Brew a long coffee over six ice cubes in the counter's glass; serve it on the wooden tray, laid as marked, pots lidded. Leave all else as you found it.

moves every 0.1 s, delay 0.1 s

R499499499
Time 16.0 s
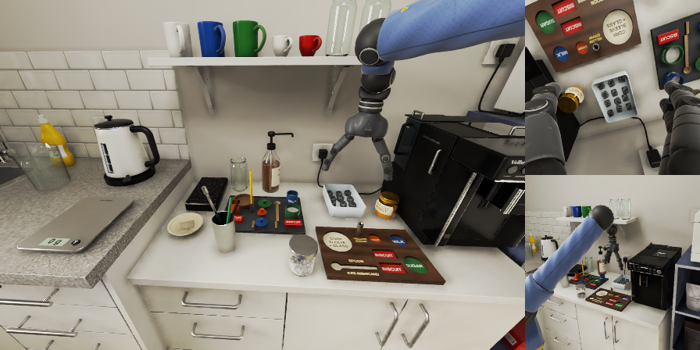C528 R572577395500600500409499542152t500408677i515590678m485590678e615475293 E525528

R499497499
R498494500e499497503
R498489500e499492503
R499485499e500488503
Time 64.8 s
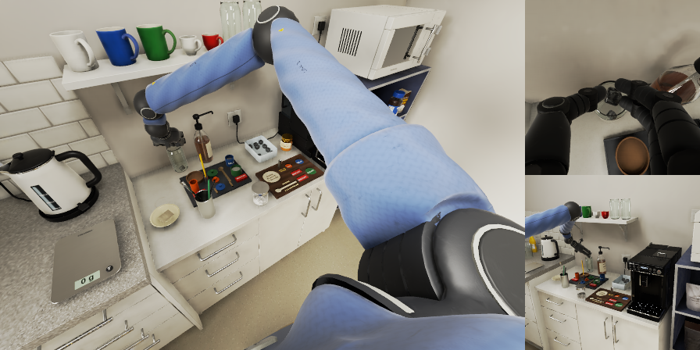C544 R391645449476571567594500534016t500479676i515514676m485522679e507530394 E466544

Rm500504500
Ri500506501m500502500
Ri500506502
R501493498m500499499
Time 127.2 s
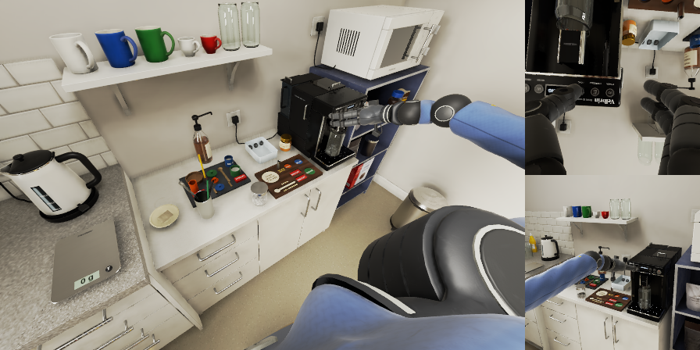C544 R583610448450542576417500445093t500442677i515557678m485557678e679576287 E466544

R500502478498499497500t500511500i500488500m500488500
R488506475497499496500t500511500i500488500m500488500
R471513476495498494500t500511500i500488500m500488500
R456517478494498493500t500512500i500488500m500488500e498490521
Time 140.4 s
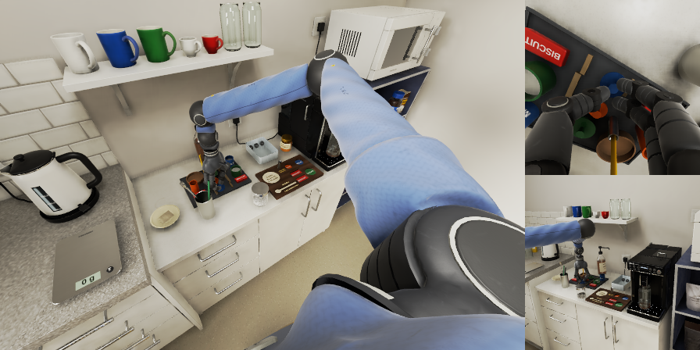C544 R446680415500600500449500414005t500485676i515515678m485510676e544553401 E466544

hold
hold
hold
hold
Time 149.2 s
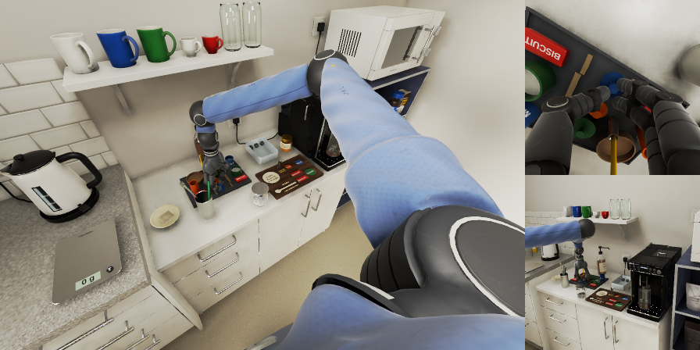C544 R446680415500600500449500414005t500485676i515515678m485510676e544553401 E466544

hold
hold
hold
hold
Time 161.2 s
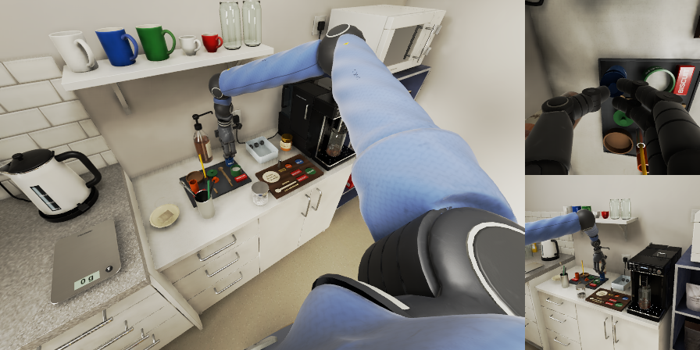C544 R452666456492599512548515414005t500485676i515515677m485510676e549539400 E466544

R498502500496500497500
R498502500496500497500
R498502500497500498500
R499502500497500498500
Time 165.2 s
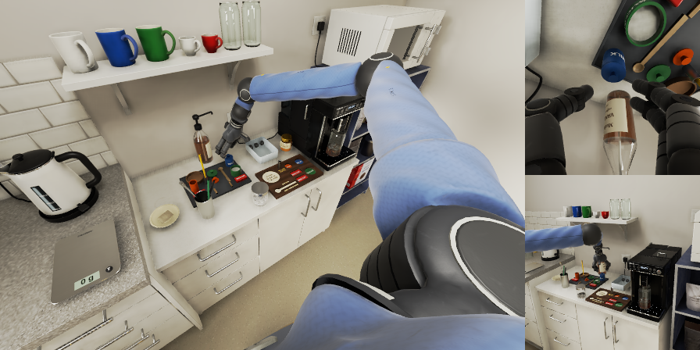C544 R453664458464591521450500414058t500459676i515539678m485539678e579555397 E466544

R501528498e495513502
R499525498
R499517498
R500508498
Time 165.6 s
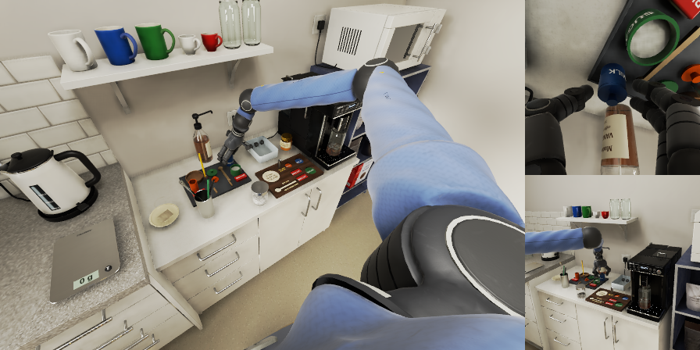C544 R454674457464591521450500414058t500459676i515539678m485539678e578559397 E466544

hold
R500498499
hold
Rt500504500i500495500m500496500
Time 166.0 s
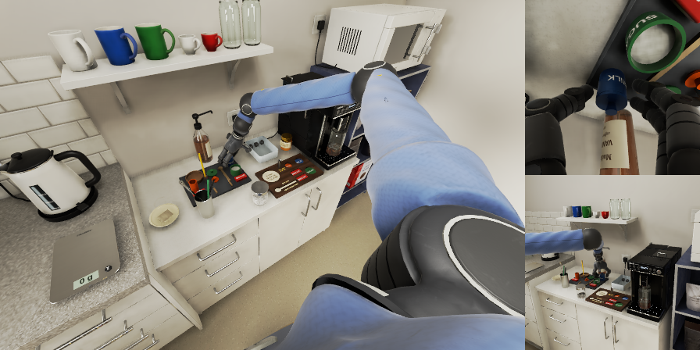C544 R454676457464591521450500414058t500459676i515539678m485539678e578559397 E466544

Rt500512500i500488500m500488500
Ri500488500m500488500
Rt500502500i500498500m500498500
Rt500504499i500497499m500498499
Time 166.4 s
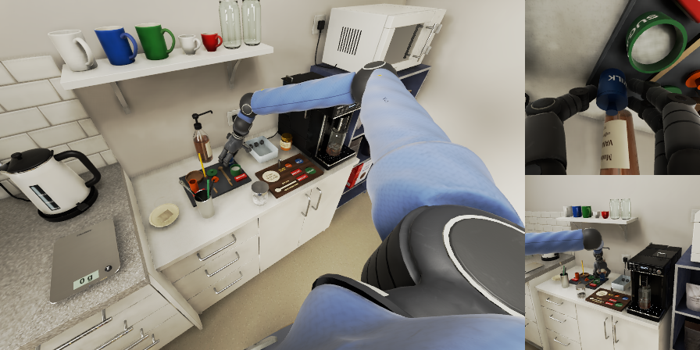C544 R454676457464591521450500414039t500468677i515530679m485529678e578559397 E466544

Rt500509497i500493497m500495498
Rt500512496i500490497m500492497
Rm500493498
Rt500512497i500488497m500492498
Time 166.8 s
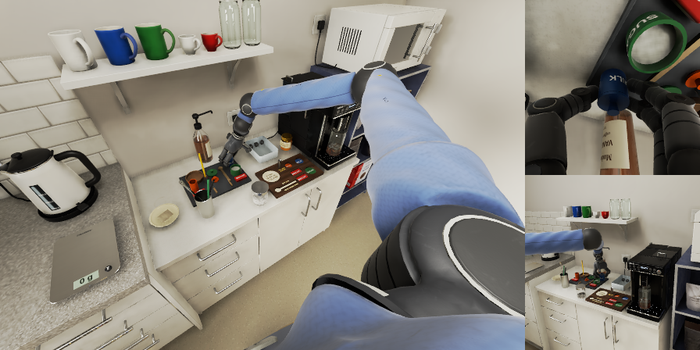C544 R454676457464591521450500414036t500470675i515530678m485528677e578559397 E466544

hold
hold
R500487499t500509498i500490498m500494499
R503477499501502500500t500507498i500491498m500496499
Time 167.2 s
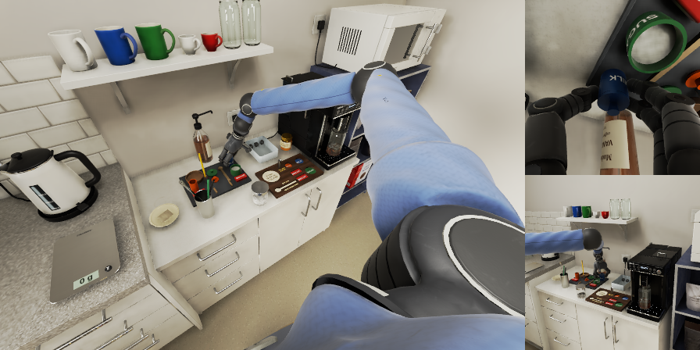C544 R454675457464591521450500414036t500470676i515530678m485528677e578559397 E466544

R512473499500505500500t500508498m500495499
R523476499500508500500e520490494
R538480500500511500500t500510497i500490497m500494499e529493491
R550485500500514500500t500512497i500489497m500493499e538497487
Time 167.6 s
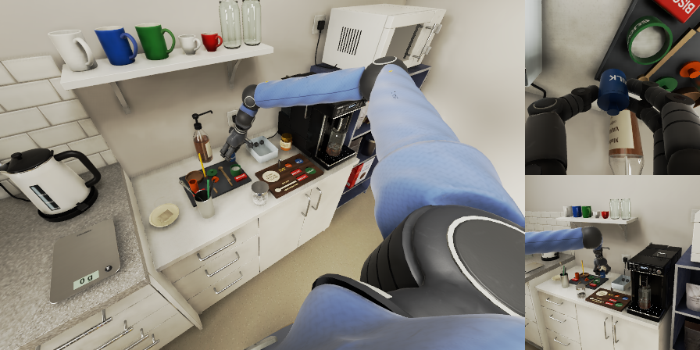C544 R461666458465591525442500418036t500470676i515530678m485528677e588555394 E466544

R558491501500517500500i500488497e542501484
R560492501500519500500t500513496m500492498e540499483
R561494501500520500500
R561494501500521499500
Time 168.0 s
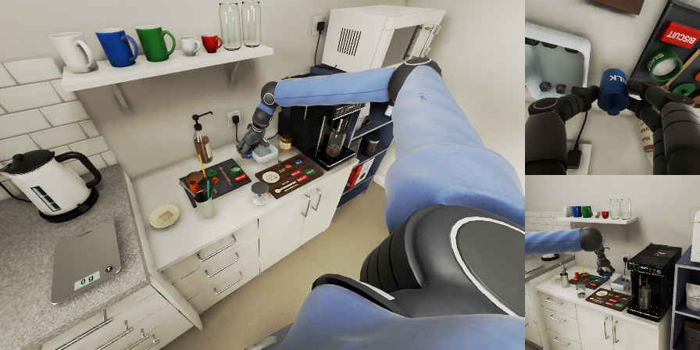C544 R486663459473590533423500437036t500470676i515530678m485528677e607555386 E466544

R561495501500522499500
R562496501500522499500
R561497501499521500500e529500482
R561497502500520500500
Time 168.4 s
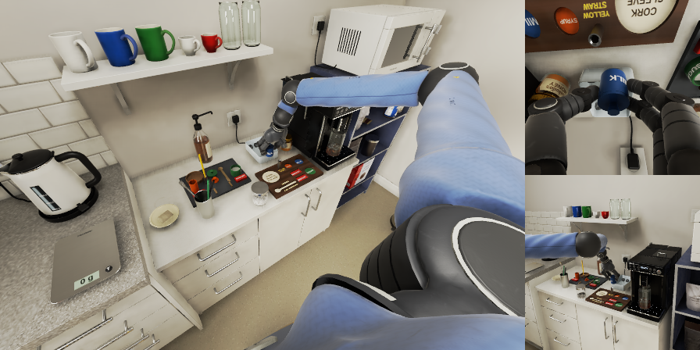C544 R514661460485590540406500465036t500470676i515530678m485528677e622555377 E466544

R558498502500518499500
R557502501500517499500
R547507501500514499500
R535512500500511499500
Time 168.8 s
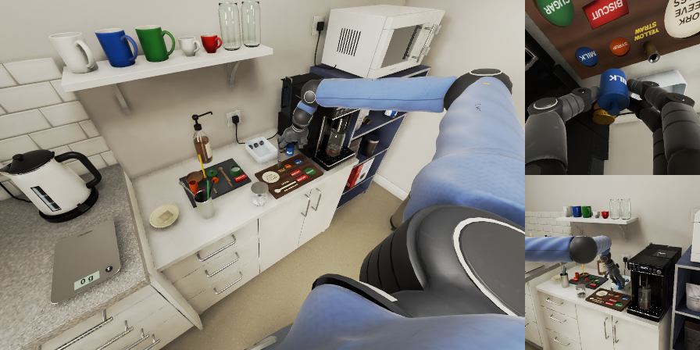C544 R539663462495591542400499491036t500470676i515530678m485528677e632557369 E466544

R519515500500507499500
R508515499500504499500
R502509499
hold
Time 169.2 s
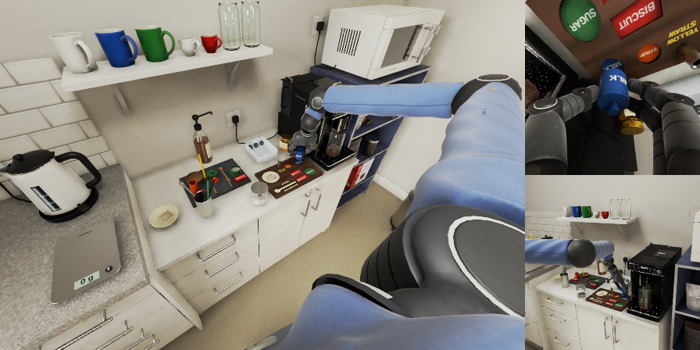C544 R547670462500591542400500500036t500470676i515530678m485528677e633559369 E466544

hold
R500497498
hold
hold
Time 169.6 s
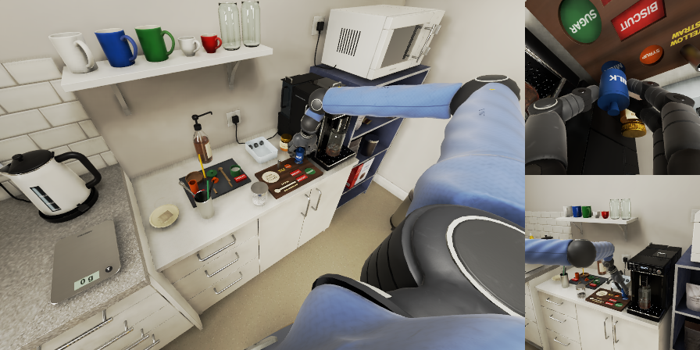C544 R547670462500591542400500500036t500470676i515530678m485528677e633559369 E466544

R499498499
R498498499
hold
hold
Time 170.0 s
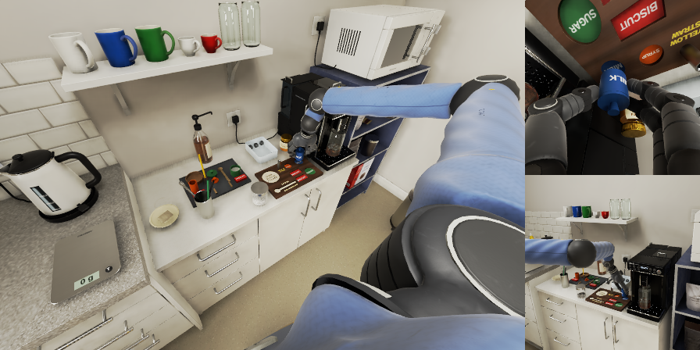C544 R547670463500591542400500500036t500470676i515530678m485528677e633559369 E466544

hold
R501506498
R502514497e497501502
R501516498
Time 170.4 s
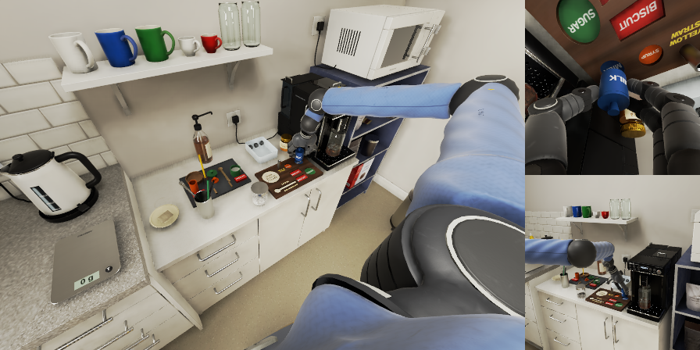C544 R547672462500591542400500500036t500470676i515530678m485528677e632559370 E466544

R500511498
R500505498
R500500498
hold
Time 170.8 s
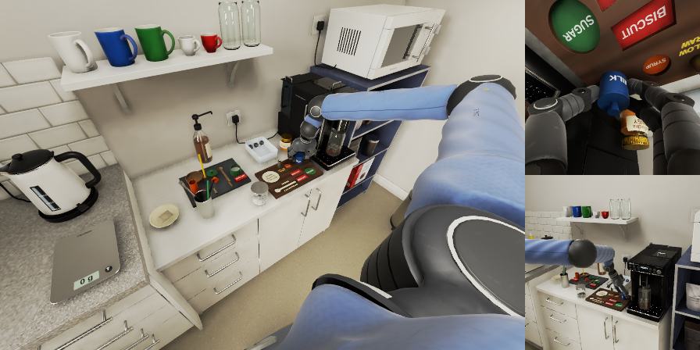C544 R547677462500591542400500500036t500470676i515530678m485528677e632559370 E466544

hold
Rt500509498i500490498m500493498
Rt500503499i500497499m500498499
Rt500499500i500501500m500501500
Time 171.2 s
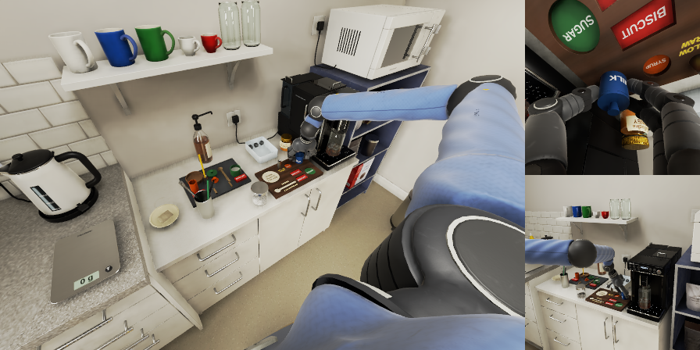C544 R547677462500591542400500500036t500470676i515530678m485527677e632559370 E466544

Rt500498500i500502500m500502500
Rt500497500i500503500m500503500
Rt500496500i500504500m500504500
Rt500494500i500505500m500508500
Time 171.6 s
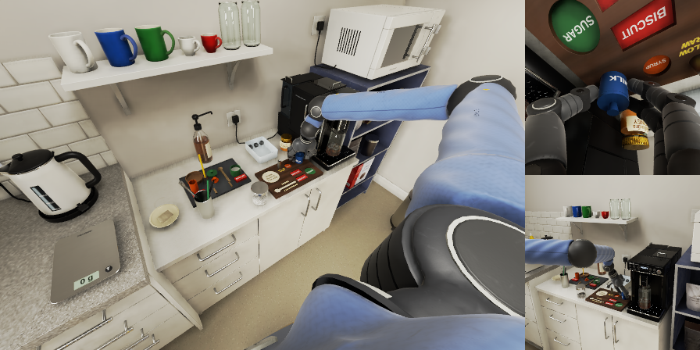C544 R547677462500591542400500500042t500467676i515532678m485531677e632559370 E466544

Rt500496500
Rm500504501
hold
R499496499t500499500
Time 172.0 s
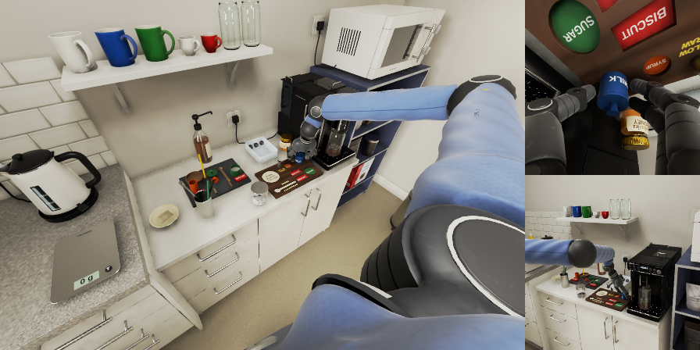C544 R547677462500591542400500500052t500462676i515537678m485537678e632559370 E466544

R499485499
R499472499500501501500
R499465498499502503500
R496466497496503506500
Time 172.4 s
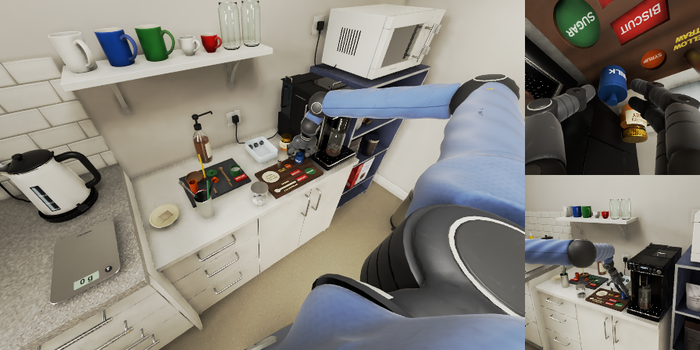C544 R547669462499591542400499501053t500462676i515537678m485537678e634558368 E466544

R483468493492507513500
R469473489488511519500
R458481484485513522500e495497503
R451487480483514524500e495499504
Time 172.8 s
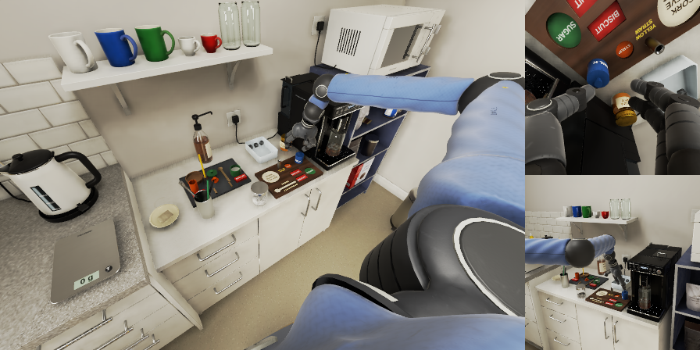C544 R537657459483594531404478515053t500461676i515537678m485537678e635556368 E466544

R446492478482515525500e495503503
R445497478481515525500e496505505
R445501478481514524500
R447503478480514524500
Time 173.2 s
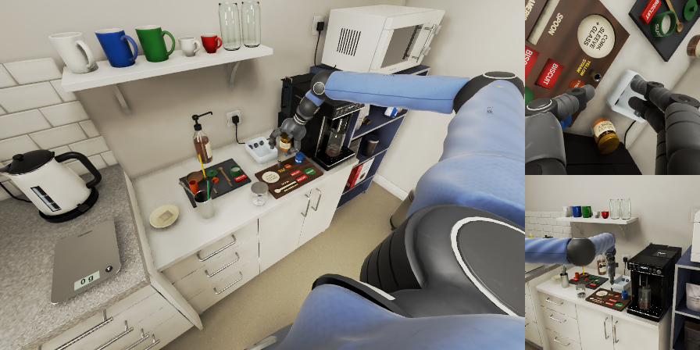C544 R514655449455589513423455544053t500461676i515537678m485537678e633558369 E466544

R448504478479514524500
R447505478479513524500
R447506477479512524500e494518504
R447507477478512524500e491519506
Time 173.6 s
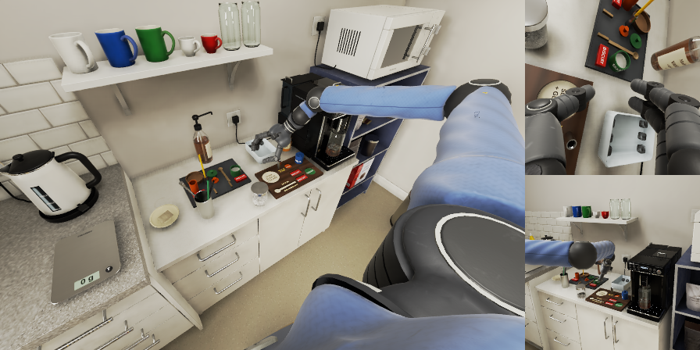C544 R490657440430571499450452572053t500461676i515537678m485537678e630564371 E466544

R448506479478511524500e488522508
R450506480478510524500
R452506480479508523500
R455506481480507522500e478535510
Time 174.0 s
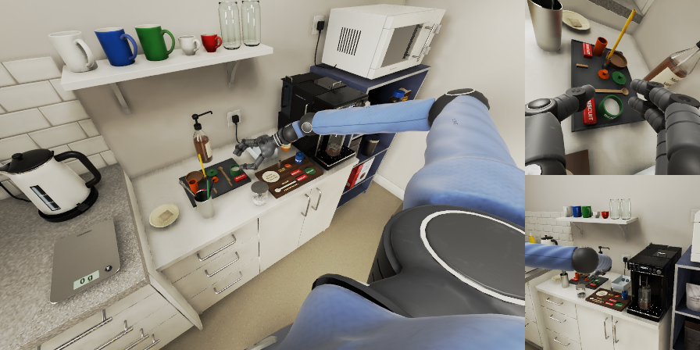C544 R467658432410543492477468592053t500461676i515537678m485537678e624574375 E466544

R455506482479506522500e472540511
R454505484478505522500
R459504488482504519500
R467503491488503513500
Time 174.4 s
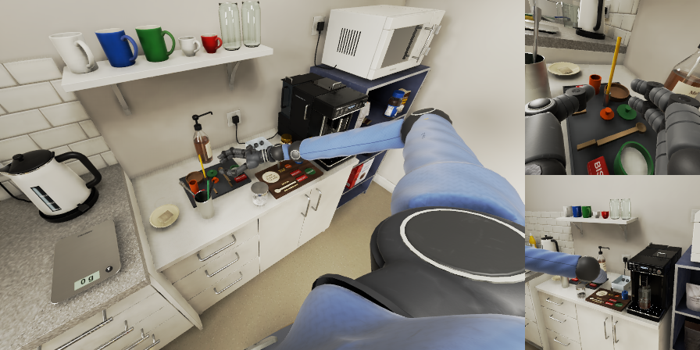C544 R448660425401512490490493599053t500461676i515537678m485537678e612592379 E466544

R480501494494501508500
hold
R499499498
hold
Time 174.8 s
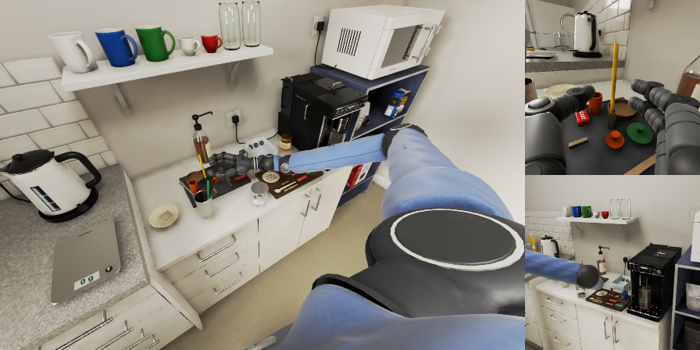C544 R441660424400502491491500600053t500461676i515537678m485537678e608597379 E466544

hold
R499499499
R498499499t500504501i500495500m500494500
R493499499t500511501i500488500m500487500
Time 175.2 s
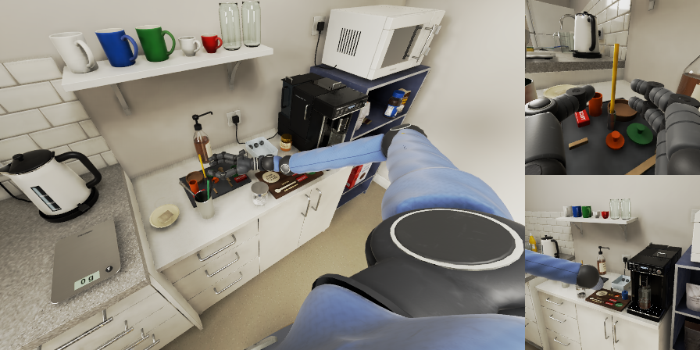C544 R441660424400502491491500600053t500462676i515537678m485537678e608598379 E466544

R487499500t500512500
R484498500t500504499i500497499m500497499e487504506
R483498499t500508497i500493498m500493498e487503506
R485498498t500503499i500497499m500497499e488503505
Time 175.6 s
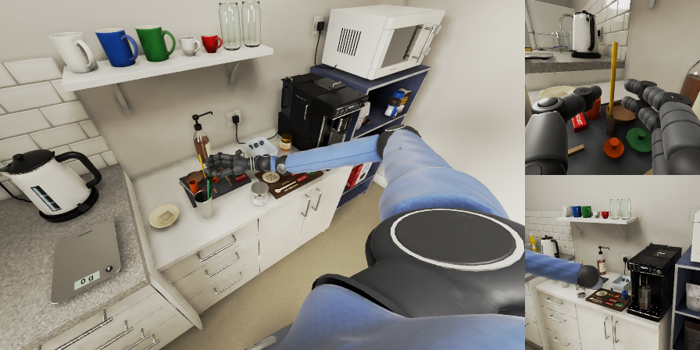C544 R436660424400501491491500600033t500472676i515527678m485526678e603599381 E466544

R488499497t500508499i500494499m500493499e490505503
R494498498t500510497i500493498m500492498
Rt500498501i500502501m500502501
R500498499t500494502
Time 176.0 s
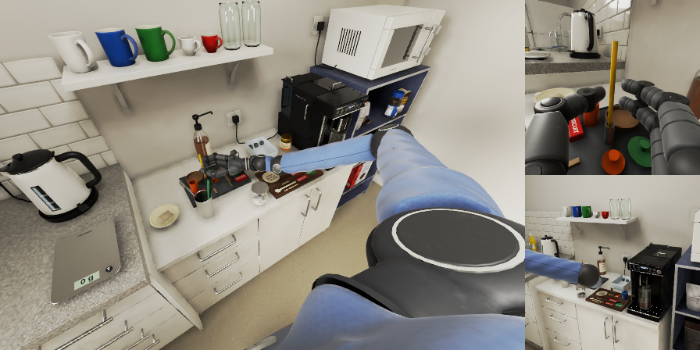C544 R432660424400501491491500600015t500482674i515520676m485518676e601599382 E466544

hold
Ri500502501
hold
hold
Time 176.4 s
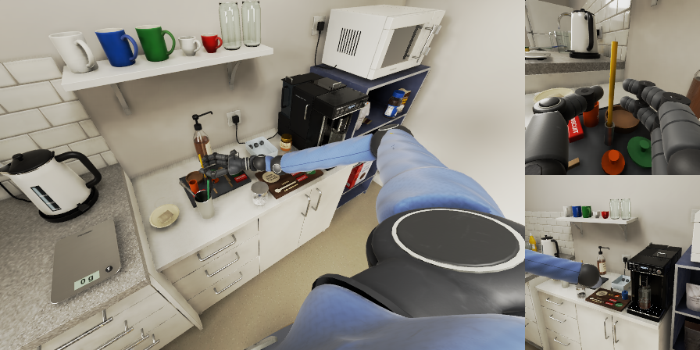C544 R431660424400502491491500600027t500474676i515525678m485524678e601599382 E466544

R500499498
hold
hold
Ri500499500m500499500
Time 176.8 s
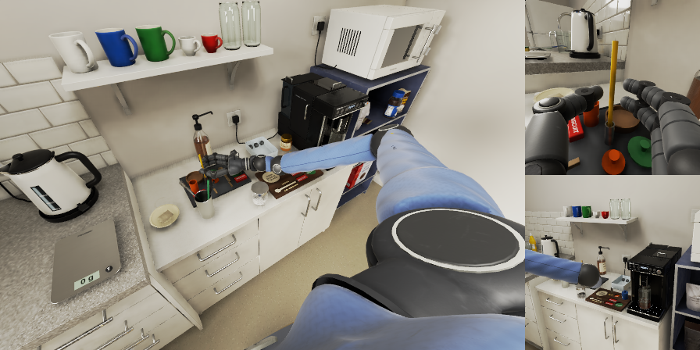C544 R432661424400502491491500600028t500474676i515525678m485524678e601600382 E466544

Rt500509500i500490500m500491500
Rt500501500i500499500m500499500
Rt500504499i500496499m500497499
Rt500505500i500494500m500495500
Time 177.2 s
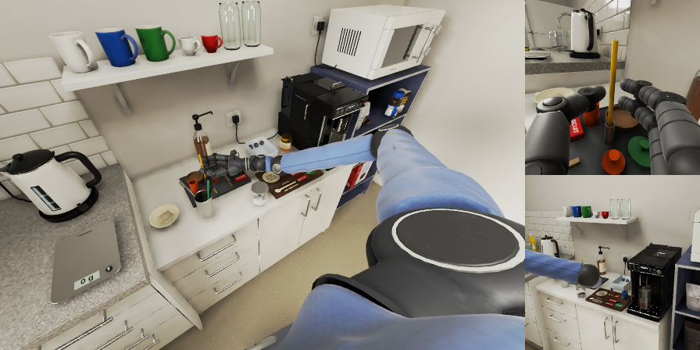C544 R432661424400502491491500600020t500478676i515521678m485520678e601600382 E466544

Rt500504500i500495500m500496500
Rt500504500i500495500m500496500
Rt500499500i500499500m500499500
Rt500503499i500497499m500498499
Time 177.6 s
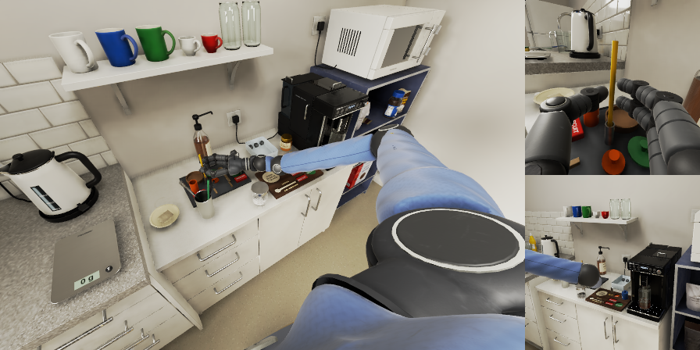C544 R432661424400502491491500600010t500483676i515515678m485516678e601600382 E466544

Rt500503500i500498500m500497500
Rt500502500m500499500
Rt500503499i500497499m500497499
Rt500506497i500494498m500495498
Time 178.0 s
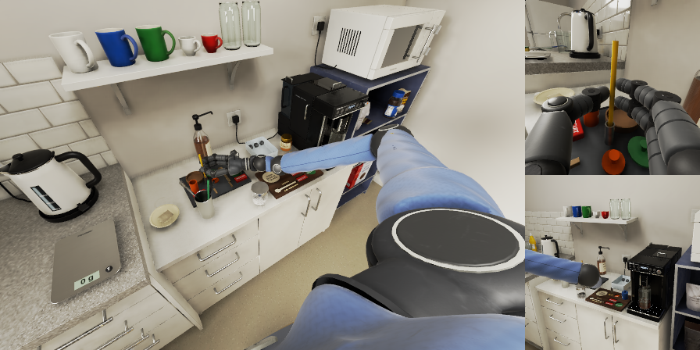C544 R432661424400502491491500600007t500484676i515514678m485514678e601600382 E466544

Ri500495498
hold
hold
R500485499
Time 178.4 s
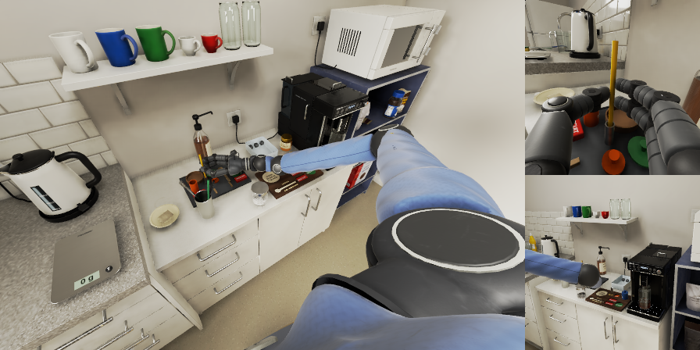C544 R432661424400502491491500600004t500486675i515512677m485513677e601600382 E466544

R500472499t500505499
R501464499500502500500
R504464499500503500500e514484498
R517468502500507500500e523482493
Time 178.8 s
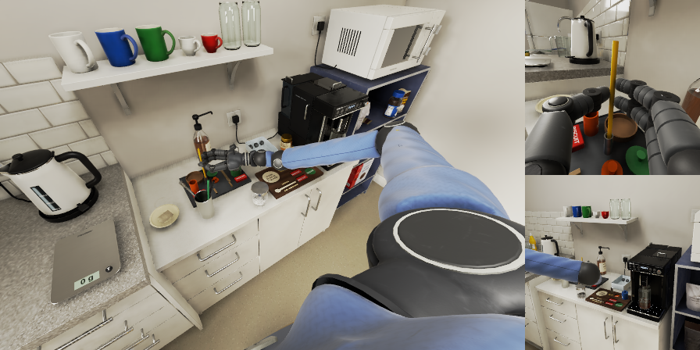C544 R432649424400501493493500600004t500486676i515512677m485513677e606593382 E466544

R531472506500512500500
R546477508500516500500
R555480510500518500500
R559485511500519500500
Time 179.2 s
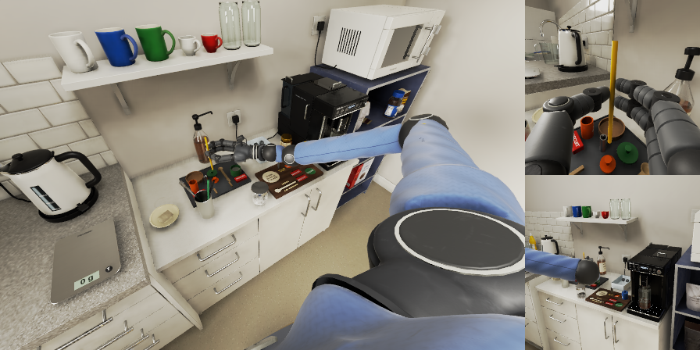C544 R448638428401502513513500599004t500486676i515512677m485513677e625585372 E466544

R560489512500519500500e539479473
R560491513501520501500
R560493513501520501500
R560497513500520500500
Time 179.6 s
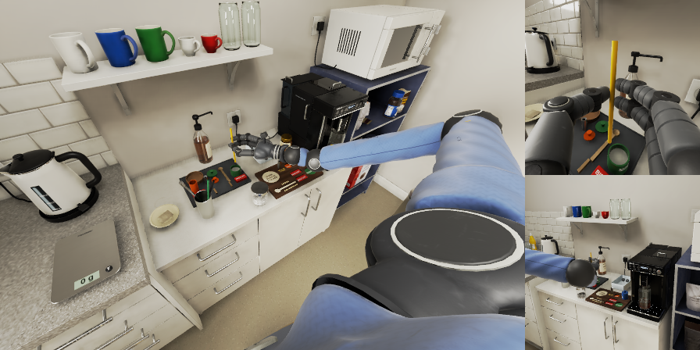C544 R474634435409502541541500591004t500486676i515512677m485513677e641576361 E466544

R560498513500520500500
R560501513501520501500
R559505513501520501500
R553511512500519500500
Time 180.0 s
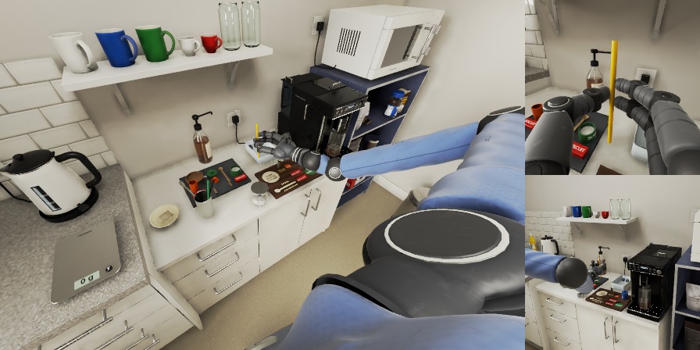C544 R501634442425502566566500575004t500486676i515512677m485513677e649570352 E466544

R544515509500517500500
R529518506501513500500
R514519503501509500500
R504512500
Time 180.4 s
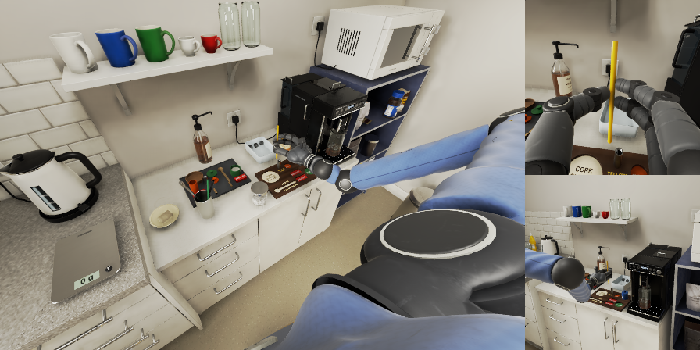C544 R518641446440502580580500560004t500486676i515512677m485513677e649572352 E466544

R500504499500502501500
hold
R499498498500501500500
hold
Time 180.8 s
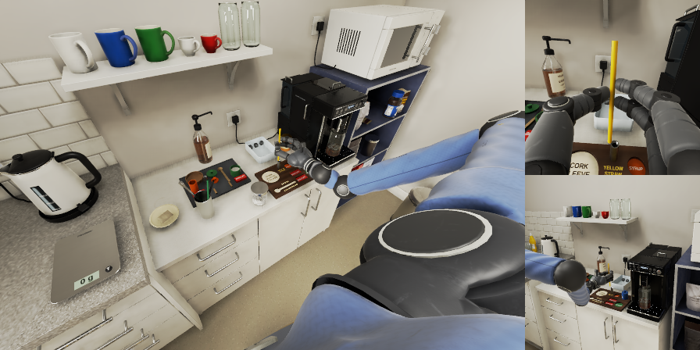C544 R519644446443502582582500557004t500486676i515512677m485513677e649573352 E466544

hold
R502500500
R504502502
R505503503t500506498i500495499m500496499
